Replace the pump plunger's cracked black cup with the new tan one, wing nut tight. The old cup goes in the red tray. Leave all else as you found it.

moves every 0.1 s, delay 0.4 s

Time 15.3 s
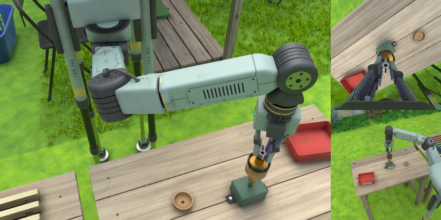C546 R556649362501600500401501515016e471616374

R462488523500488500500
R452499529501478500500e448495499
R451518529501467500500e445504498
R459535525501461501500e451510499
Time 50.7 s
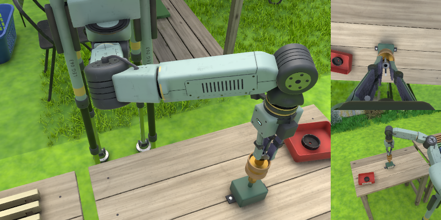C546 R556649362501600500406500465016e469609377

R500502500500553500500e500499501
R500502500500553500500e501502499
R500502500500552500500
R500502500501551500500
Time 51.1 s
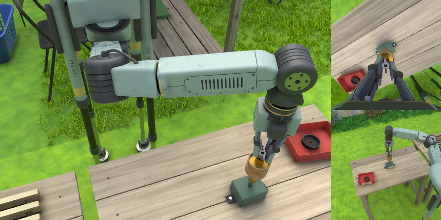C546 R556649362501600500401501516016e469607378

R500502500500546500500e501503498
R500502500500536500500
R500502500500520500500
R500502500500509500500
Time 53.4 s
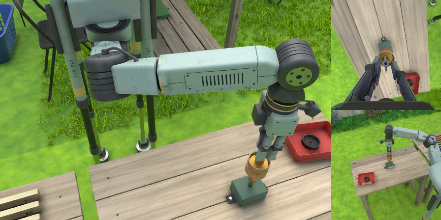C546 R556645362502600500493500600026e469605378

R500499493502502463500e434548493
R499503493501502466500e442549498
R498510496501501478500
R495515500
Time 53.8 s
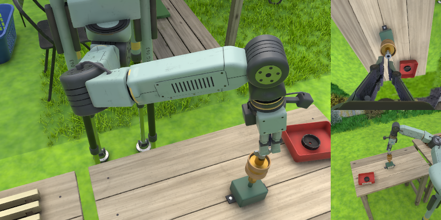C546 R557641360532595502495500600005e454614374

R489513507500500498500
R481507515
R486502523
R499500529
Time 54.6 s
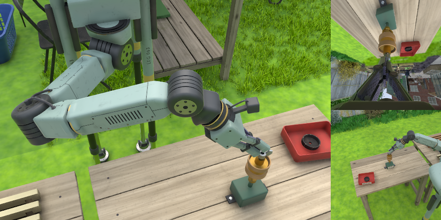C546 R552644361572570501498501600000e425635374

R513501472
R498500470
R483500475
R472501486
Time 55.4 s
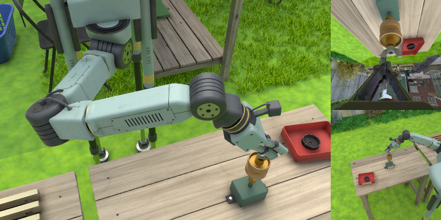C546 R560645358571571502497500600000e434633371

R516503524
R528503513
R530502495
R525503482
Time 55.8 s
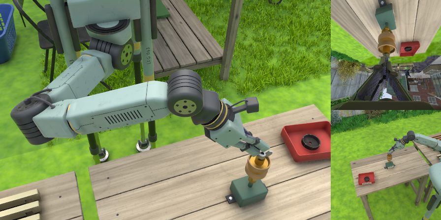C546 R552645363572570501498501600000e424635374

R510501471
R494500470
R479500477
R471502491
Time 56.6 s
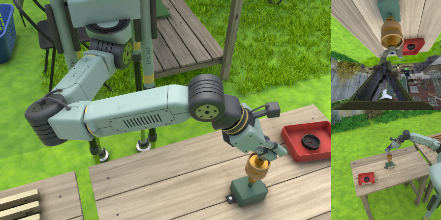C546 R560645358571571502497500600000e433633371

R520503521
R530503508
R529502491
R521502478
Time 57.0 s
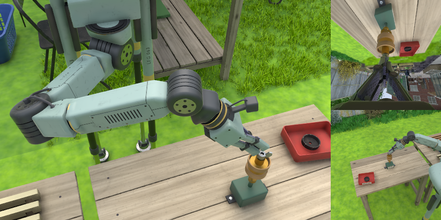C546 R552645363572570501498501600000e424634374

R504501471
R489500471
R476501481
R469501494
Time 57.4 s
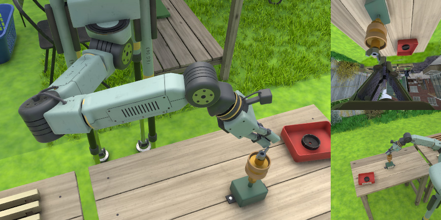C546 R560645368571571502497500600000e432631372

R473501512
R482500525
R498501530
R511503529
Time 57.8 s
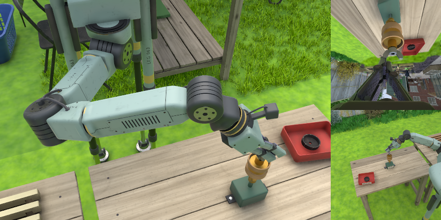C546 R559646357571570502497500600000e432634372

R523503518
R531503504
R526502487
R516501476
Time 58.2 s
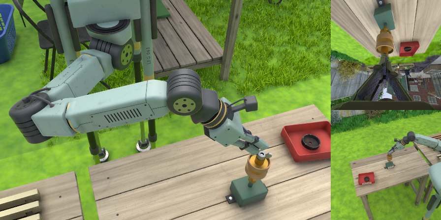C546 R552645364572570501498501600000e424634374

R506492479
R502483489500501500538
R499482498500507506500
R497489502500516515500
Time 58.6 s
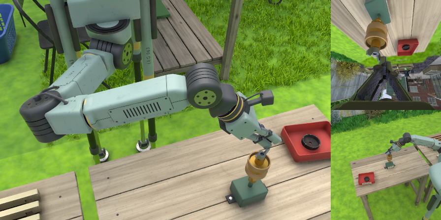C546 R562646367571571502497500600000e432631372

R495496503503526524500e531445511
R493501502507532530500e552466505
R491504501511535532500e565488500
R490507499515536531500e565492503
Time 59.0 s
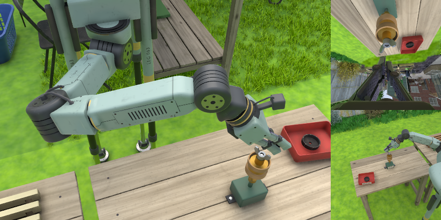C546 R563641361569573500500499600005e436627372

R490507499515532526500e552490507
R490506499514526520500
R493505500510516512500
hold
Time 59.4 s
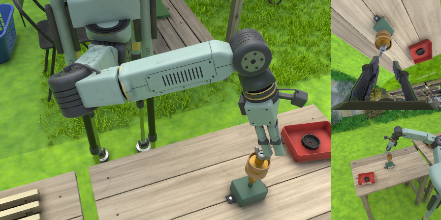C546 R561641362539591487535499594034e454613374

hold
hold
R500508500
R500515499500500501489
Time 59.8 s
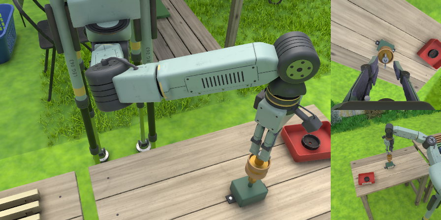C546 R557643362503600498570499571038e471610376

R500518499
R500514500500500500471
R500509500
R500504500
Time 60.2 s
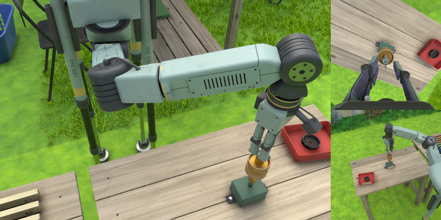C546 R556644362501600500572499569038e471611376

hold
hold
R500501500500515500500
R500501500500531500500
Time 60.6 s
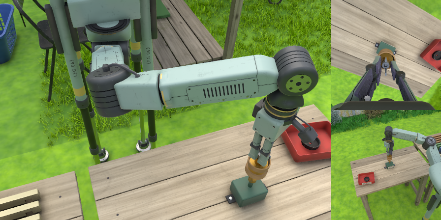C546 R556650362500600500572500569019e470613375

R500501500500539500500
R500501500500540500500
R500501500500540500500
R500501500500539500500
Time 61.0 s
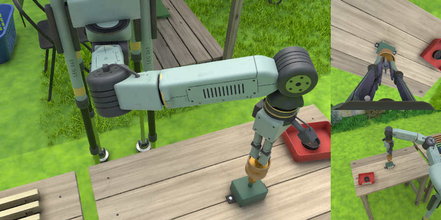C546 R556650362500600500577500564016e470613375

R500501500500539500500
R500501500500540500500
R500501500500540500500
R500501500500540500500e500500500
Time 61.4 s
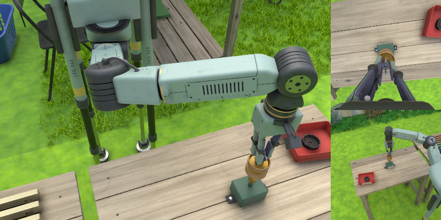C546 R556650362500600500599500514016e469610376

R500501500500539500500e501506497
R500500500500540500500
R500500500501540500500
R500500500500492500500
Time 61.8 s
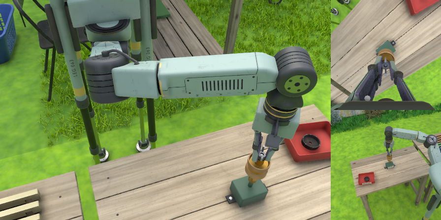C546 R556650362500600500591500460016e469606378

hold
hold
hold
hold
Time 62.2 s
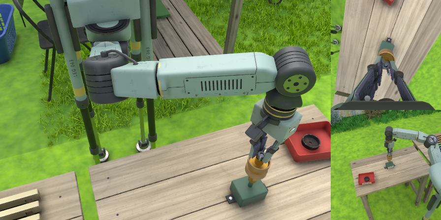C546 R556650362501600499564499423017e468606378

R500499500501501501509
R500497500
R500490500
R499481501500500501540
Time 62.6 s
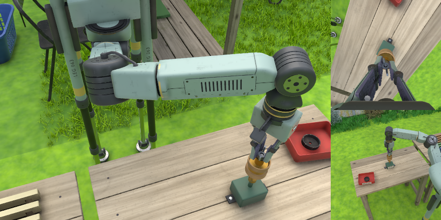C546 R556651362501600499574499433016e468607377

R496469504500500501540
R490462510500500500540
R476469524500500500540e477488504
R463483536500500500540e462498497
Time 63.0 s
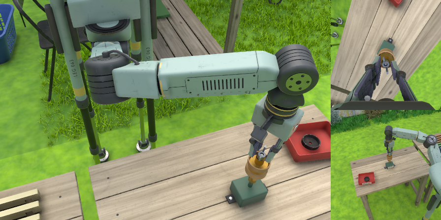C546 R556648362500600500573500432026e469607378

R459493540500500500538e458502496
R463497536
R472499527
R482499517
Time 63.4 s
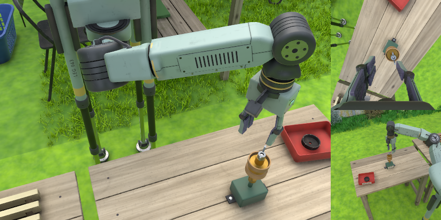C546 R550635368500600500573500432057e466601380

R492500508
R497501503
hold
hold
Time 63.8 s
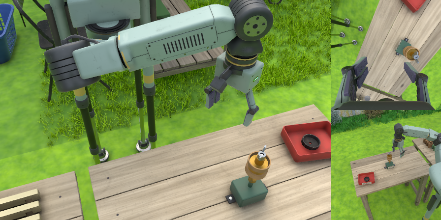C546 R537634381500600499573499432088e451601380

hold
hold
hold
hold
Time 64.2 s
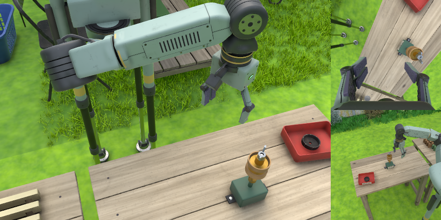C546 R535634383500600500573500432090e449601380

hold
hold
hold
hold
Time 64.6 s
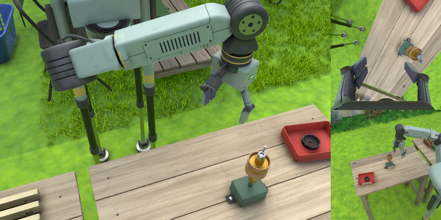C546 R535634383500600500573500432090e449601380

hold
hold
hold
hold
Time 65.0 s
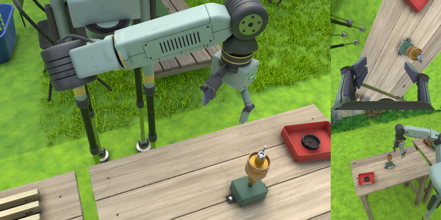C546 R535634383500600500573500432090e449601380

done
